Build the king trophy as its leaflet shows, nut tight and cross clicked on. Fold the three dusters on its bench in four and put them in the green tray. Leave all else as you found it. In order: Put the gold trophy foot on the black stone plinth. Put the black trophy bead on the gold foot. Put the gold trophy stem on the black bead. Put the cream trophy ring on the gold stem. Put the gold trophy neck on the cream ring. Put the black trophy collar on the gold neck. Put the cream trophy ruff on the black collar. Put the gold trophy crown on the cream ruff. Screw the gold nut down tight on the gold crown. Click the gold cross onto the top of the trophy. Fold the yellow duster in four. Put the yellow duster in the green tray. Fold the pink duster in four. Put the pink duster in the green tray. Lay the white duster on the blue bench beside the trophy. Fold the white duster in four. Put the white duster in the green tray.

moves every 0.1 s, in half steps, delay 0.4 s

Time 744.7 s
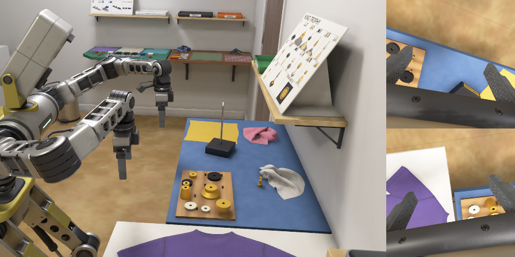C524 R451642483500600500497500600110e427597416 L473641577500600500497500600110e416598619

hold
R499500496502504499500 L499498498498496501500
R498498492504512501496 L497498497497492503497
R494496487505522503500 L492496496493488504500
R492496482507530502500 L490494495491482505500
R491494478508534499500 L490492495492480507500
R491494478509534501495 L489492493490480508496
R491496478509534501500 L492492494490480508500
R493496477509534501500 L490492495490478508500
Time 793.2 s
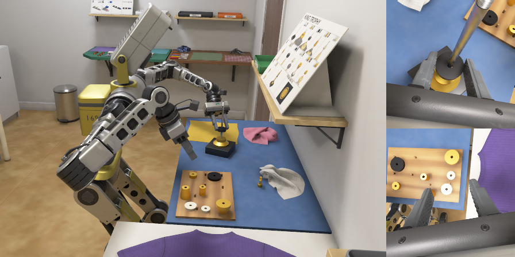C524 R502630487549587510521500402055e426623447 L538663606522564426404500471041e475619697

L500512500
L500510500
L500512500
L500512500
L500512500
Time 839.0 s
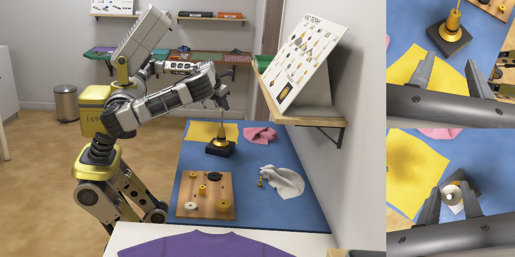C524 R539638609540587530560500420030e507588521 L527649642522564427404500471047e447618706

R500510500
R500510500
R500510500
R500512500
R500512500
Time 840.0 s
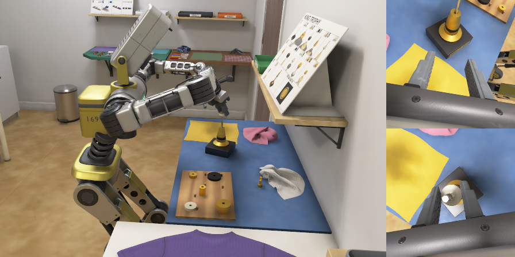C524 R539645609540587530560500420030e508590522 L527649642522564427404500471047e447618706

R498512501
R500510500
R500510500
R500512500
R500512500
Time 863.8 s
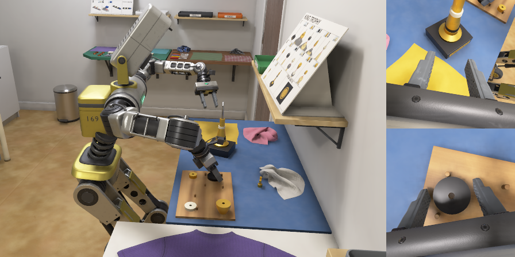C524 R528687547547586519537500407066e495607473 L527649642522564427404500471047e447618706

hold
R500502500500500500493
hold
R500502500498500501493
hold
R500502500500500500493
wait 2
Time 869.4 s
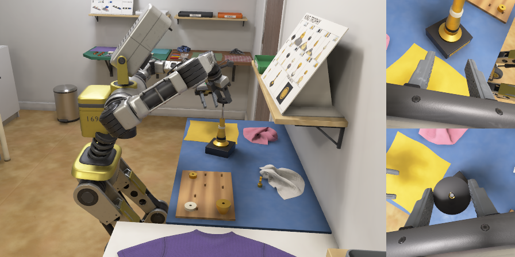C524 R539629609541586530560500420053e501576523 L527649642522564427404500471047e447618706

R500510500
R500510500
R500510500
R500510500
R500510500
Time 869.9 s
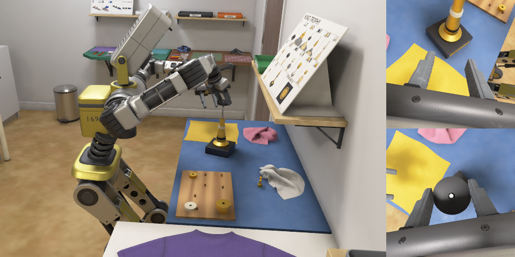C524 R539631609541586530559500420053e501577523 L527649642522564427404500471047e447618706

R500512500
R500512500
R500510500
R500510500
R500510500
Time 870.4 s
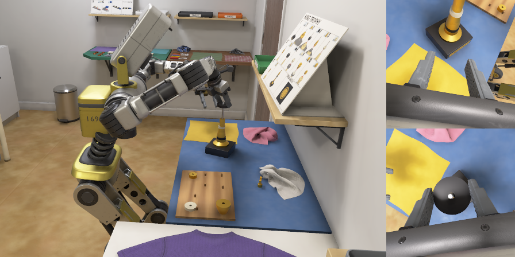C524 R539634609541586530559500420053e502578523 L527649642522564427404500471047e447618706

R500510500
R500510500
R500510500
R500510500
R500510500
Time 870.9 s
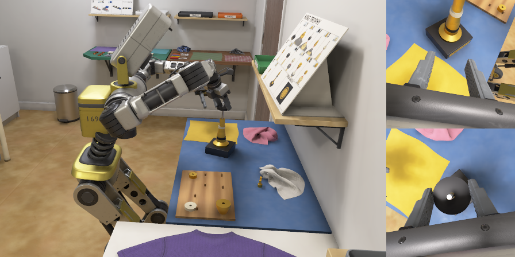C524 R540637609541586530559500420053e503579523 L527649642522564427404500471047e447618706

R500512500
R500512500
R500510500
R500510500
R500510500
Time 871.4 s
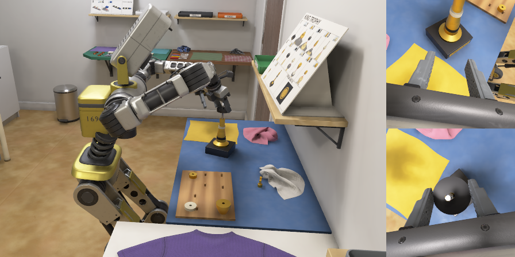C524 R540640609541586530560500420053e503580523 L527649642522564427404500471047e447618706

R500510500
R500510500
R499510498
R499510498
R500510500
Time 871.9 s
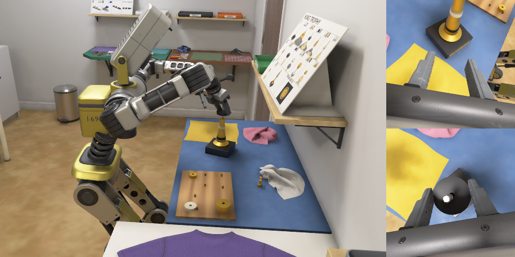C524 R540643609541586530559500420053e504581523 L527649642522564427404500471047e447618706

R500510500
R500512500
R500510500
R500508500
R500506500
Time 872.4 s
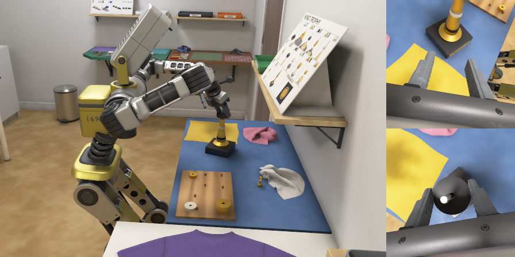C524 R540646609541586530560499420053e504582524 L527649642522564427404500471047e447618706

hold
hold
hold
R500500500500500500511
hold
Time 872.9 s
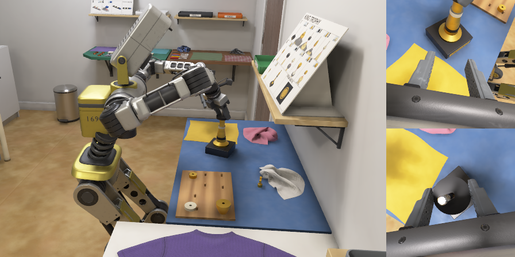C524 R539648609541586530560500420053e505583524 L527649642522564427404500471047e447618706

hold
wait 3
R486488488
R467476475e485472473
R450466462e477462461
R442460451499500503500e473462450
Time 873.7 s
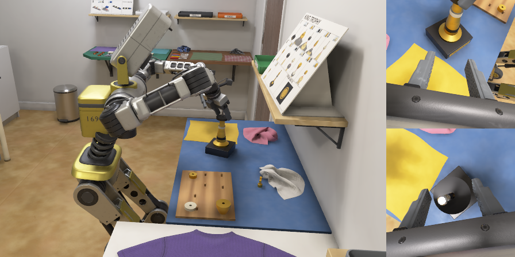C524 R539648609540587530560500420064e505583524 L527649642522564427404500471047e447618706

R447468435498504507500e474470439
R458480421495508510497
R471492411492510513500
R480502406490512516500
R483506402491514518500
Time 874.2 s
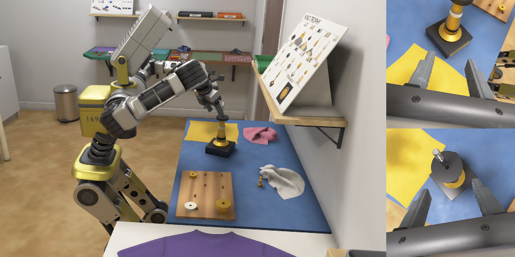C524 R527639597540587529559500419064e499574512 L527649642522564427404500471047e447618706

R483506402491514518500
R483506402490514516500
R483506402490514516497e466510433
R483506402491514518500e463512436
R481506403491514518500
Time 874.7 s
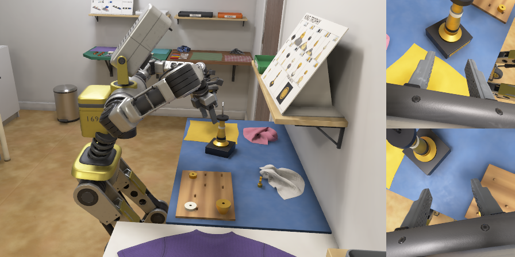C524 R521639572530594519549502413061e493575492 L527649642522564427404500471047e447618706

R481508403490514516500
R482512405490514516500
R479522408492512513500
R477532411495512510500
R477538415497514509500e449542445
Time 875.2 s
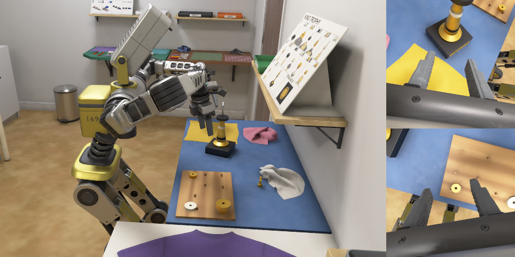C524 R515641543517598507536501407058e483580473 L527649642522564427404500471047e447618706

R475542418497514509500e446544450
R475540418497512509500e445552453
R475542418497512509497e443560455
R475542418498514507500e437562462
R477544421498514507500
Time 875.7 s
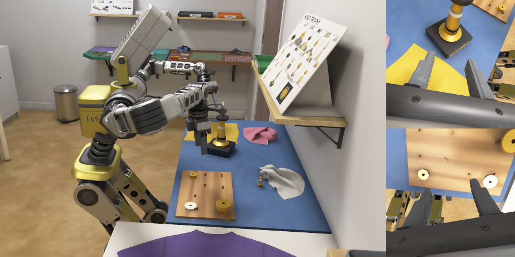C524 R509650520508600502524500403058e469592458 L527649642522564427404500471047e447618706

R480556433498510507500
R485570448497508505500
R491572471
R497568490498502501500
R500556500
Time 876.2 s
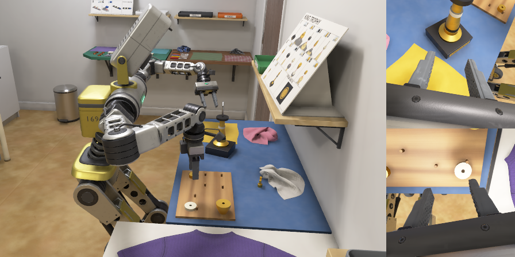C524 R503664499501600501513501401055e453609448 L527649642522564427404500471047e447618706

R500540500
R500520500
hold
hold
R500500500
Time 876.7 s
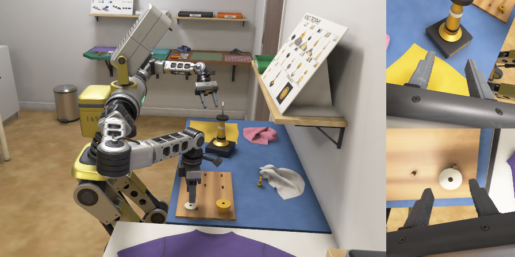C524 R502679497500600500512500401055e451614447 L527649642522564427404500471047e447618706

R500504500
R500506500
R500508500
R500510500
R500512500
R500512500e504508499
R500512500e502510499
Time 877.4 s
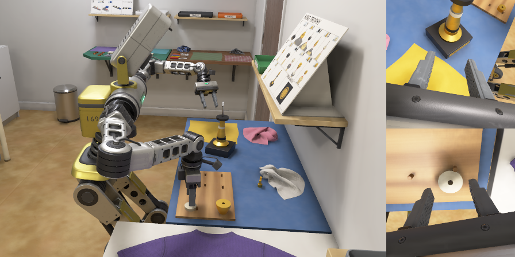C524 R502680497500600500512500401055e451614447 L527649642522564427404500471047e447618706

R500512500e502506499
R500510500e500504500
R500510500
R500512500
R500512500
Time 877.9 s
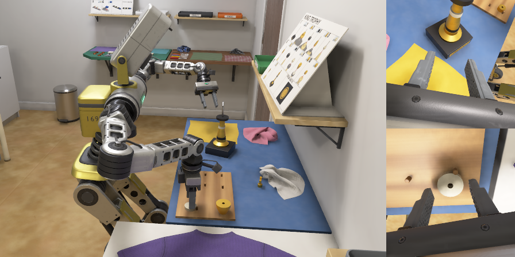C524 R502684497500600500512500401055e452615447 L527649642522564427404500471047e447618706

R500510500
R500510500
R500510500
R500508500
hold
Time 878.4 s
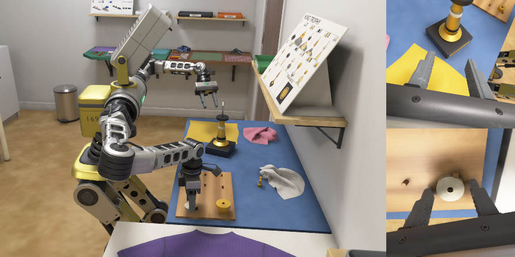C524 R502687497500600500512500401055e452616447 L527649642522564427404500471047e447618706

hold
R500500500500500500493
hold
R500500500500500500493
hold
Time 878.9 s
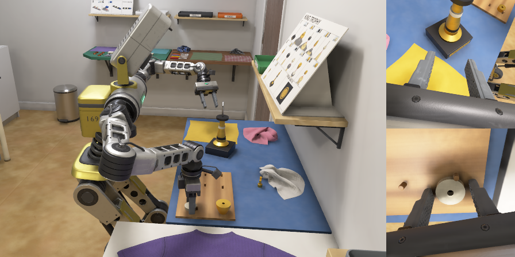C524 R502688497500600500512500401055e453616447 L527649642522564427404500471047e447618706

R500500500500500500493
hold
hold
hold
R499478503
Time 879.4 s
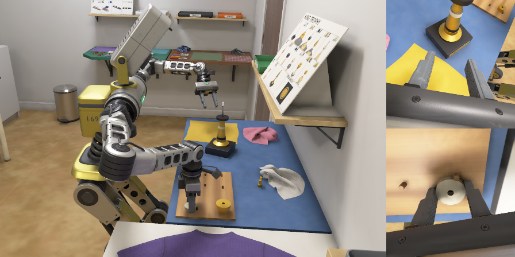C524 R502688497500600500512500401041e453616447 L527649642522564427404500471047e447618706

R497454503
R499432509
R502416518500498500500
R509416533500494500500
R515422548501492502500
R523430558499490503500
R525436563500488500500e569444532
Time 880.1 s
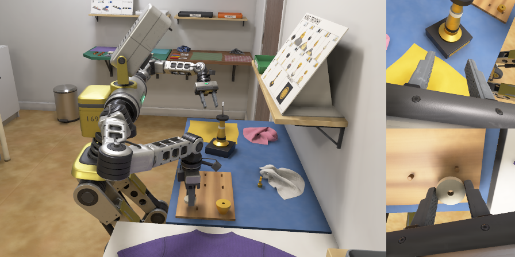C524 R502677498501600500512500401041e452614447 L527649642522564427404500471047e447618706

R525438565500490500500
R525438565500490500500
R526438567500488500500
R528438567502488499500
R525438565502490499500
